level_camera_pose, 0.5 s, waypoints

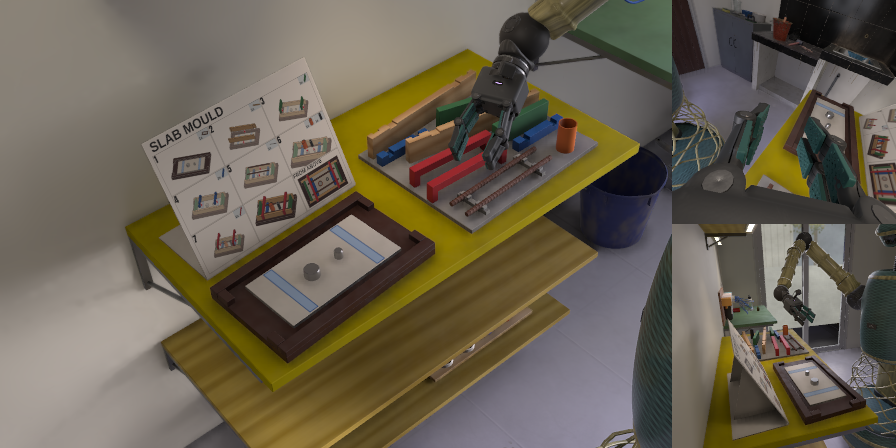R 169 956 1198, -45 44 -78, -86 3 51, 49. Base. Camera 1141, -5 68 73, 100 7 0
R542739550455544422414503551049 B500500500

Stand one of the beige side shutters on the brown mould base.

R548755597440566455441501581027
